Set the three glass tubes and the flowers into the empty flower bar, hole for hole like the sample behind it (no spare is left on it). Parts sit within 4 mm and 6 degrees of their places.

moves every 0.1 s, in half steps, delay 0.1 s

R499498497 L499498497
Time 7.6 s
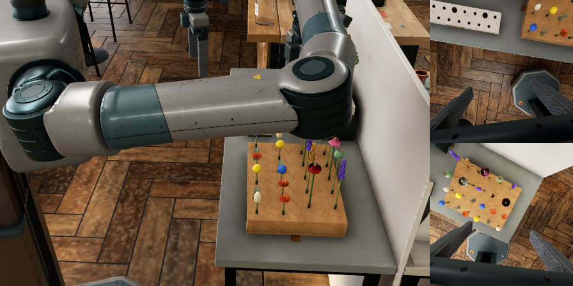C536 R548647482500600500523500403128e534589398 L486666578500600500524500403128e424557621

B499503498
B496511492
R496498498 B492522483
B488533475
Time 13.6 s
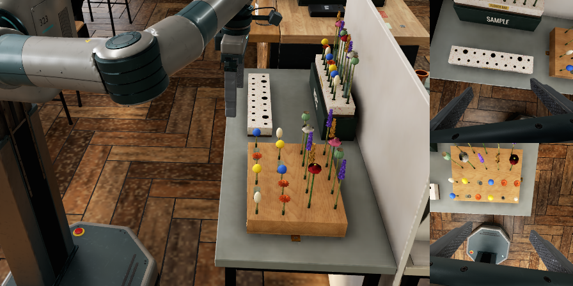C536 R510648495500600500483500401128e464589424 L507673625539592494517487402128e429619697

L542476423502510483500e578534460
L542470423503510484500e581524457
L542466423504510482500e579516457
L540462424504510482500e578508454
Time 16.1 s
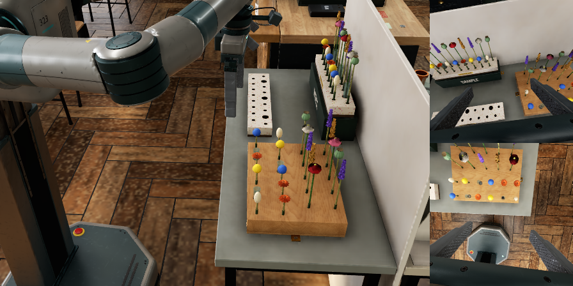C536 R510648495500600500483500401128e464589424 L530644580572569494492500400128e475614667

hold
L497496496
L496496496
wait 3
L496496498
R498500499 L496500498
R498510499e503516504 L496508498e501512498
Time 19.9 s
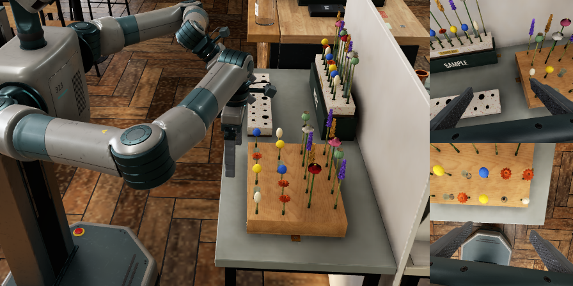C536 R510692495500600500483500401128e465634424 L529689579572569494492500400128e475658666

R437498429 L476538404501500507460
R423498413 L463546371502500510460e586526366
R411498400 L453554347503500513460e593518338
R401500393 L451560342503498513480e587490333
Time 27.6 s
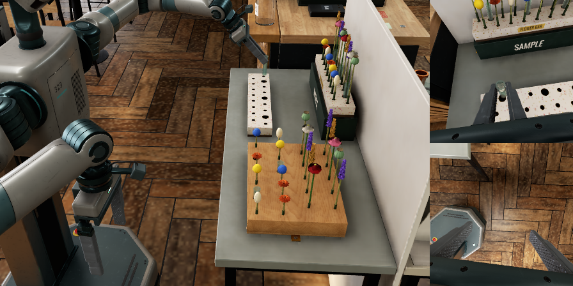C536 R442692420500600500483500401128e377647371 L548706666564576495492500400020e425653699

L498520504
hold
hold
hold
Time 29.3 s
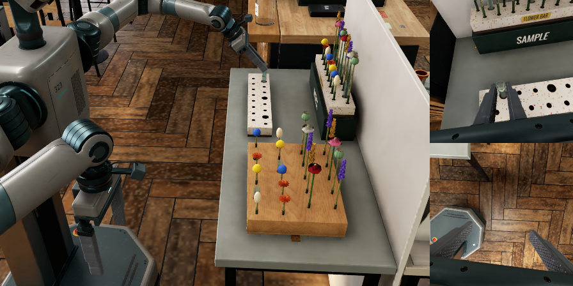C536 R442692420500600500483500401128e377647371 L548714667565576496493500400020e425655699

L498534499498500499500
L498522499
hold
L498502499500500500511
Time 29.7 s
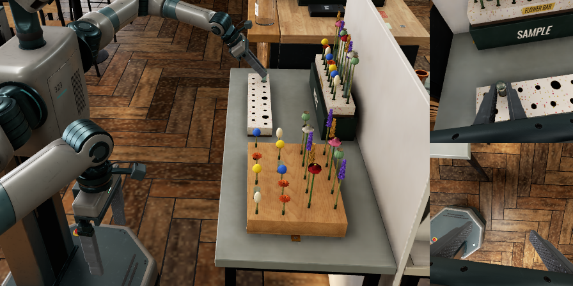C536 R442692420500600500483500401128e377647371 L548720667565576495493500400020e425655699

hold
L498498499
hold
hold
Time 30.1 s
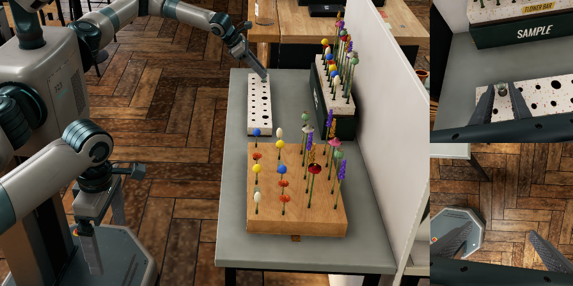C536 R442692420500600500483500401128e377647371 L548720667565576495493500400031e425656699

hold
L478488500
L458478499
L442470487
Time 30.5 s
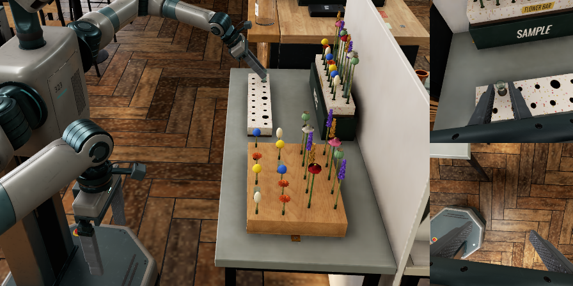C536 R442692420500600500483500401128e377647371 L546720667565576495493500400031e425655699

L437468465
L442468423
L451470382
L461472354
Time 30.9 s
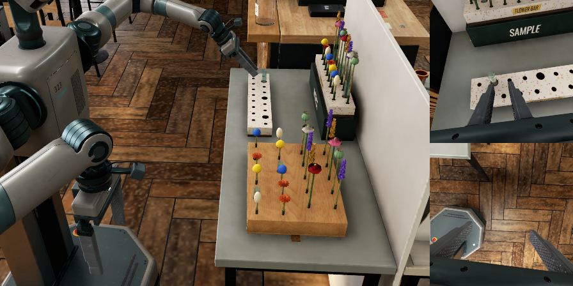C536 R442692420500600500483500401128e377647371 L537715660565576495493500400031e418653701

L468474339e570512481
Re499494502 L473478333e592514472
L478478331e611514461
L479482329e625516450
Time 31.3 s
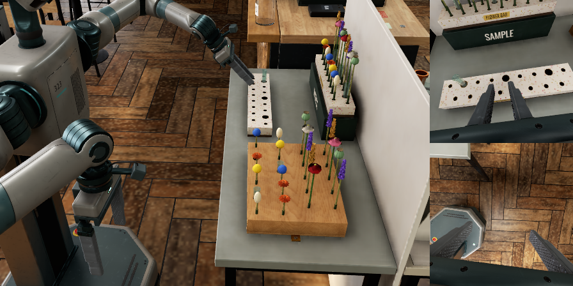C536 R442692420500600500483500401128e377646371 L532711635565576495493500400031e427655699

L481482330
L481484330
L478484331
L478486331
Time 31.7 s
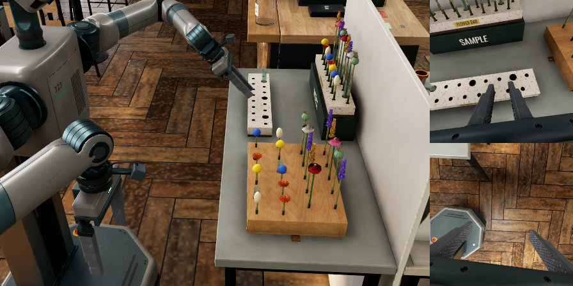C536 R442692420500600500483500401128e376646371 L529709608565576496493500400031e447657689

L477486330e649516373
L475488329e645510360
L474488331e637506344
L472490330e626508335
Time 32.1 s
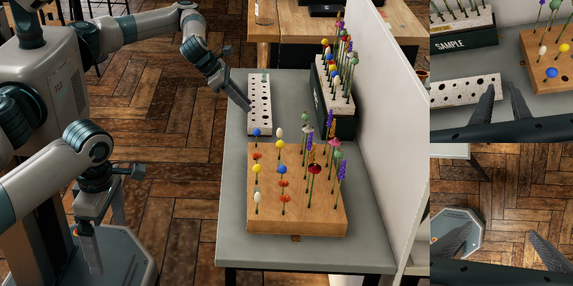C536 R442692420500600500483500401128e376646371 L526707580565576495493500400031e471660671

L471490332e613508326
L469492331e599504317
L469494331e584488312
L472496330e569458309
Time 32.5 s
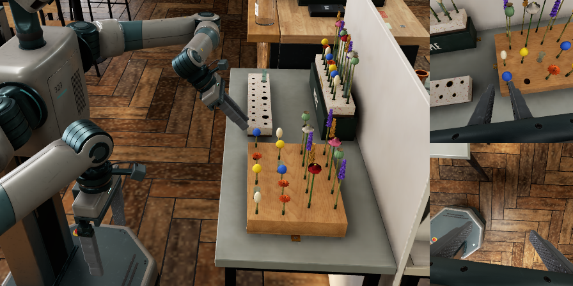C536 R442692420500600500483500401128e376646371 L522706553564576496493500400031e490661644

L474496331500502500500e554438313
L476500332e538436318
L477502333e523440322
L484506334e510464322
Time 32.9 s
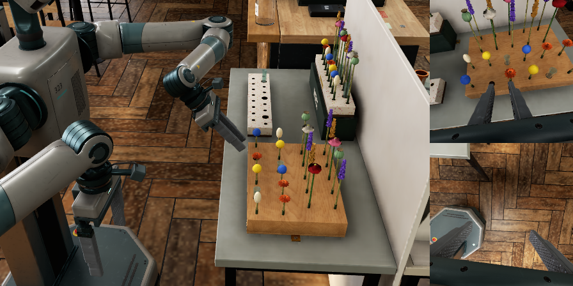C536 R442692420500600500483500401128e376646371 L518706526564576496493501400031e500654613

L491510337e499486335
L498516354e493506356
Re502500501 L506524378e490518384
L516528419e491524427
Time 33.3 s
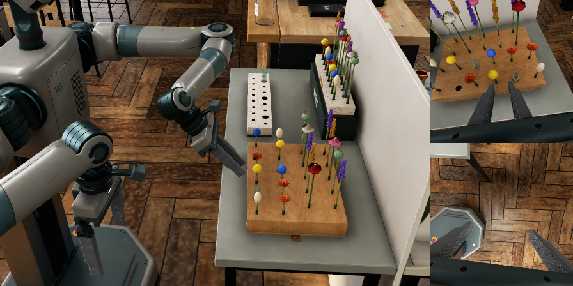C536 R442692420500600500483500401128e377646371 L517708501564576496493501400031e501649586

L522532455e494522462
L519522480e498516486
Le499510497
hold
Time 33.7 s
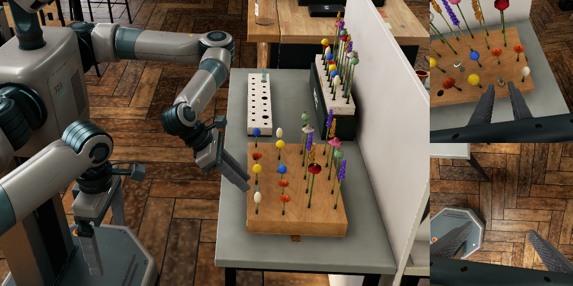C536 R442692420500600500483500401128e377646371 L520712492564576496493501400031e500652577

L499500502
hold
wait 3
L497498505
hold
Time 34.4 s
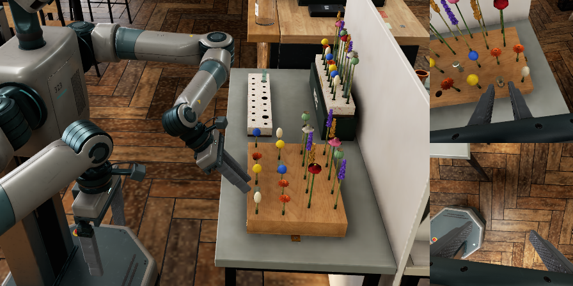C536 R442692420500600500483500401128e376646371 L520713492564576495492500400031e500653577

hold
hold
hold
L514516503
L528532503
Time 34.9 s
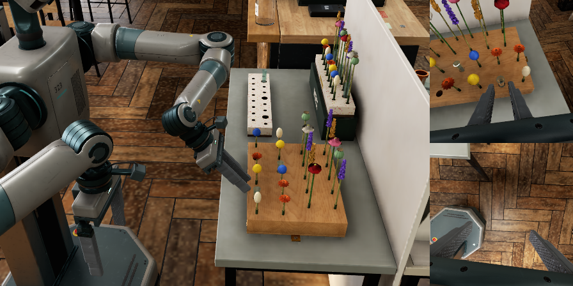C536 R442692420500600500483500401128e376646371 L520713493564576495492500400031e500653577

L537544502
L535540502
L524528501
L513516500
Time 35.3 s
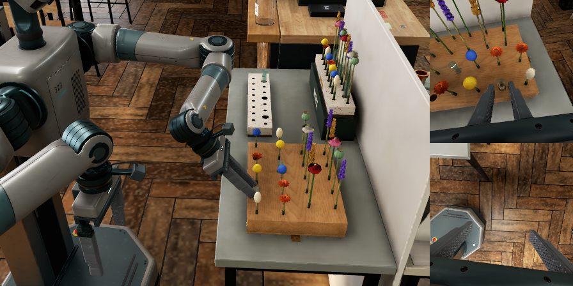C536 R442692420500600500483500401128e376646371 L525719493564577495492500400031e500656578

L506506501
hold
hold
L499498502500500500487
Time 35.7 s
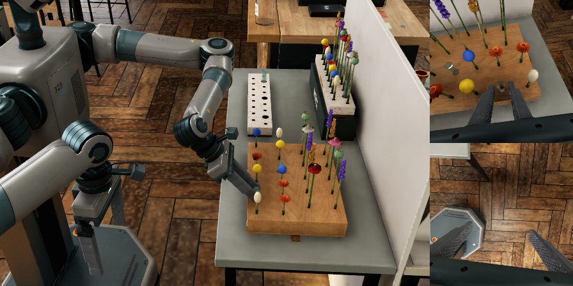C536 R442692420500600500483500401128e376646371 L527721492564576495492500400031e500658578

hold
hold
L499498502500500500496
hold
hold
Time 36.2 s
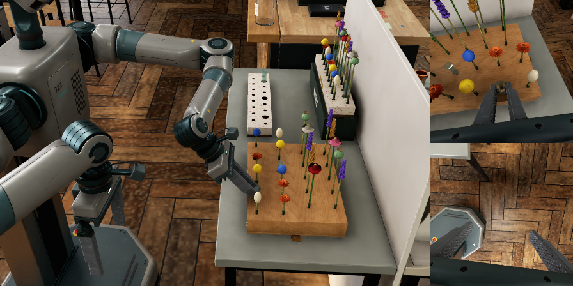C536 R442692420500600500483500401128e376646371 L527721492564577495492500400020e500658578

L498470504
L498438504e502460501
L498392504e501430503
L499360511e500414509
L504344533e500408531
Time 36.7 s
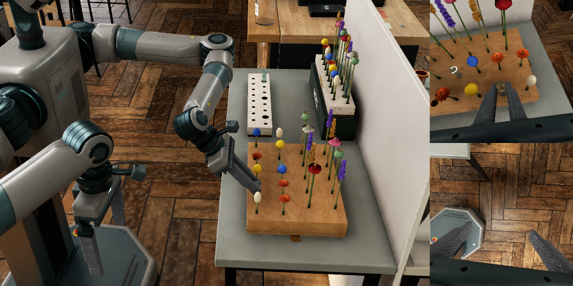C536 R442692420500600500483500401128e376646371 L527714492564576495492500400020e500653579

L508350564e500410563
L514374603e501426598
L520404637e498446631
L524438659e494470657
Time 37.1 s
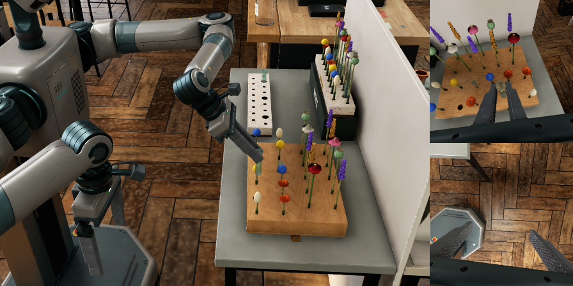C536 R442692420500600500483500401128e376646371 L528691500564576495492500400020e500639587

L526466673e486490669
L528488679e476504675
L527502681e464514681
L526512682
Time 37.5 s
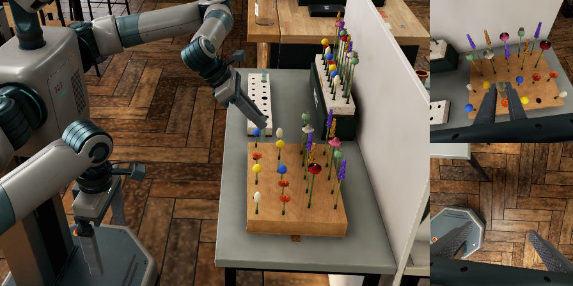C536 R442692420500600500483500401128e376646371 L533683526564576495492500400020e499635614

L524520681
L524524681
L523528679e417534664
L523532679e405530656
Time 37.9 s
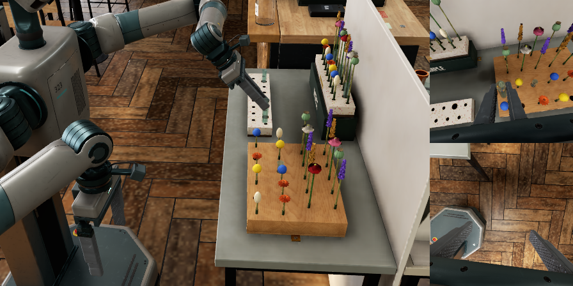C536 R442692420500600500483500401128e376646371 L537686554564577495492500400020e490640643

L521534680
L519534679500498500500
L516534680
L515534681
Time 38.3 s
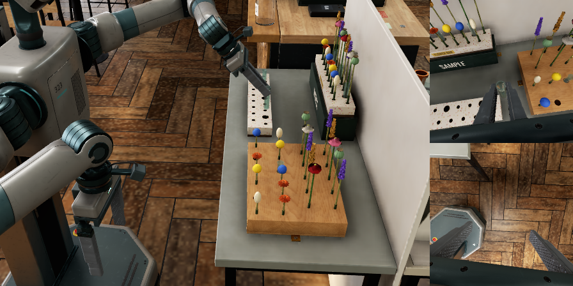C536 R442692420500600500483500401128e376646371 L541691583564577495492500400020e474645667

L514532681e372526606
L512534680e375520590
L511536673e380512577
L508544651
